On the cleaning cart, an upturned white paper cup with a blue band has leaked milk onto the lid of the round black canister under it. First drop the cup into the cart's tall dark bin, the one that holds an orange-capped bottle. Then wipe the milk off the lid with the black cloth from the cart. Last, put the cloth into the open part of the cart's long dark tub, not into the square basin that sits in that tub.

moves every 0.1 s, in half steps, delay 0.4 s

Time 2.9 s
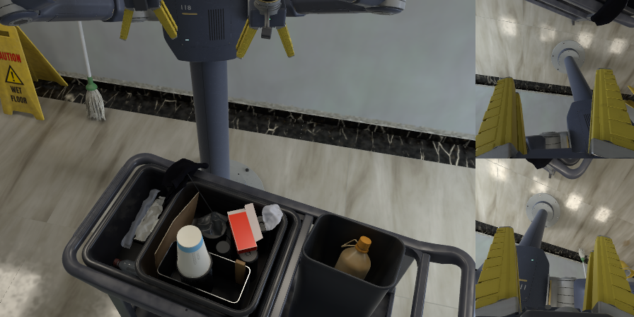C551 R439688516500600500400500495110e358656506 L521692501500600500400500495111e601659521

hold
L494506487498500500500
L484514466494500499500
L471524442492498499500
L464532425488498498497
L459536414486498498500
L460538410486498500500
L458538410484498500500
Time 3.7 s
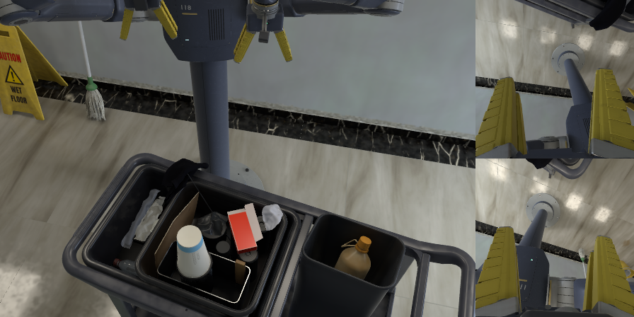C551 R439688516500600500400500495110e358656506 L518694496500600498400500495110e599659520

L458538410484498498500
L458536410484498498500e451524459
L458538408484498500497
L458538408484498500500
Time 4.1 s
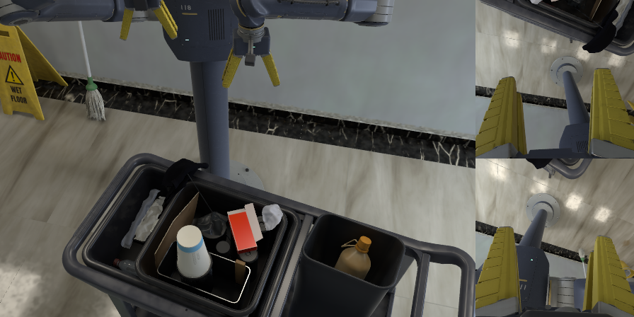C551 R439688516500600500400500495110e358656506 L510702477501599489400500493107e591661511

L458536410484498500496
L456536409482498500500
L458536408482498500500
L458538410484498498500
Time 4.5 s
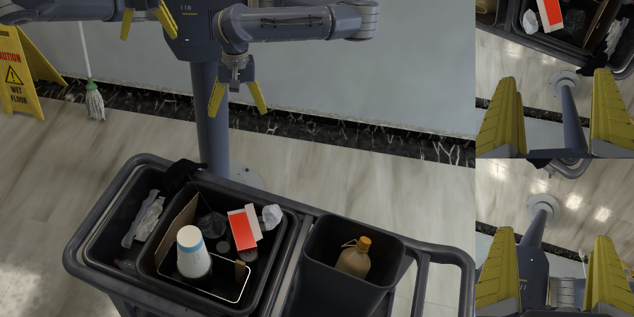C551 R439688516500600500400500495110e358656506 L501710458503598479400501491107e580666502

L458538410484498498497e442536468
L458536410484498500500e439540470
L458536410484498500500e439540474
L458536410482500500500
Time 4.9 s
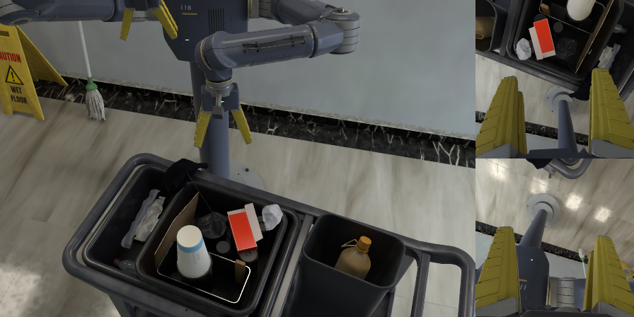C551 R439688516500600500400500495110e358656506 L492718439504595469401501489104e568671495

L456538407482500498500
L459536412484498498500
L460534418484498500497
L469526433486498500497
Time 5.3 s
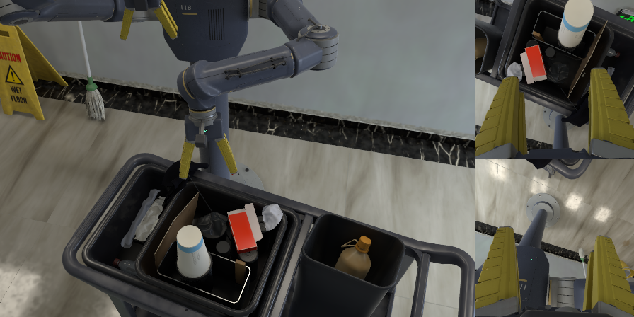C551 R439688516500600500400500495110e358656506 L482726419505591459401500488101e554678489

L478520453490500499500
L488508472494500499497
hold
L498500498
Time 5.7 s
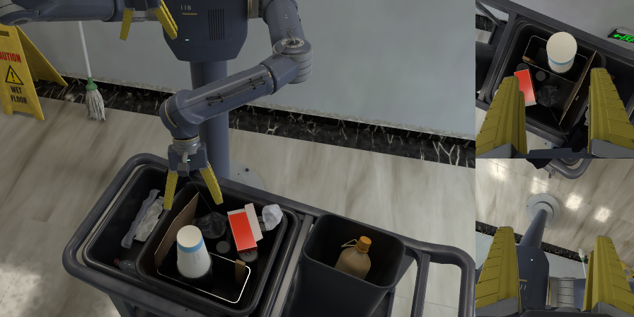C551 R439688516500600500400500495110e358656506 L474734401507587451401500487101e539686485

L500500500
hold
hold
L500502498500500500497
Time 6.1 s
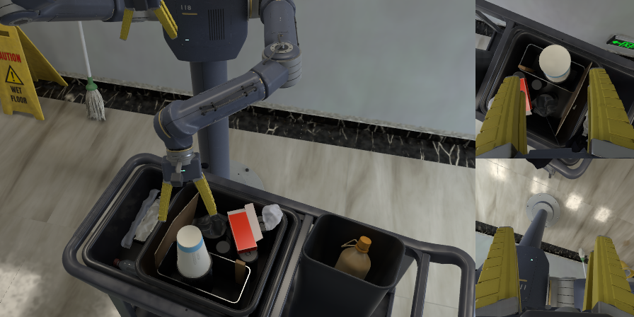C551 R439688516500600500400500495110e358656506 L472736396507585448401500486098e532689484

L499518490
L501534480
L502544472
L502548470498500500492
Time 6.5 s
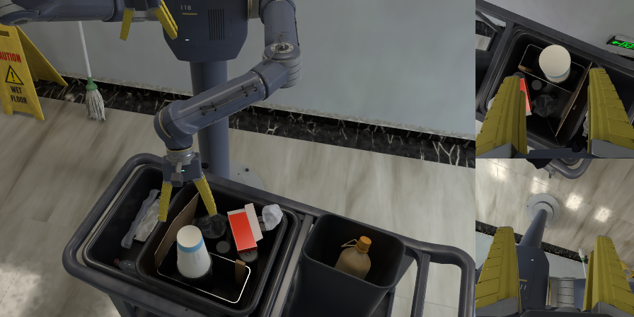C551 R439688516500600500400500495110e358656506 L472736396507585448401500486098e532689484

L502550470
L502548470498500500497e476544499
L501540474
L500532482
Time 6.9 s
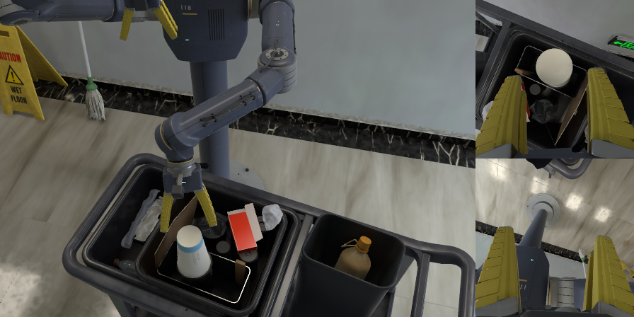C551 R439688516500600500400500495110e358656506 L472743392507585448401500486093e529693484

L501514490
hold
hold
L500500500500500500469
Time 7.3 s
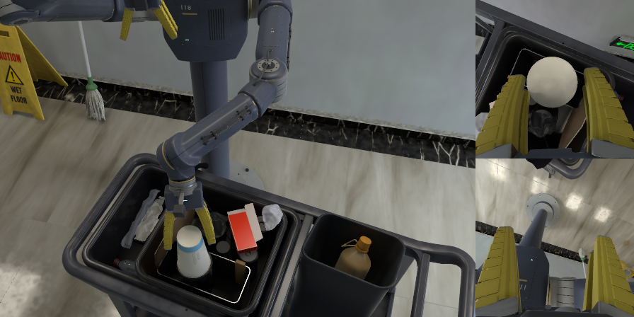C551 R439688516500600500400500495110e358656506 L472753386508585447401500486087e523702484

hold
hold
hold
hold
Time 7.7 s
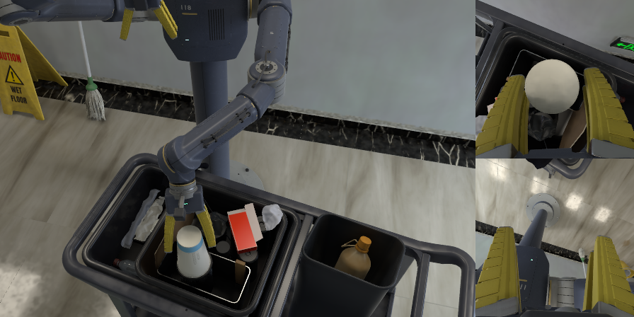C551 R439688516500600500400500495110e358656506 L472754385508585447401500486087e522703484

hold
hold
hold
L500500500500500500500
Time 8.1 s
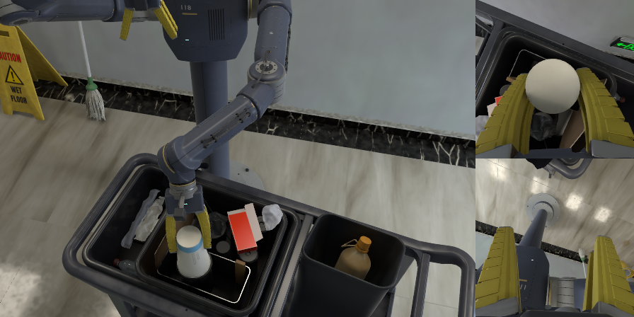C551 R439688516500600500400500495110e358656506 L472754385508585447401500486064e522703484

L500500500500500500495
hold
hold
hold
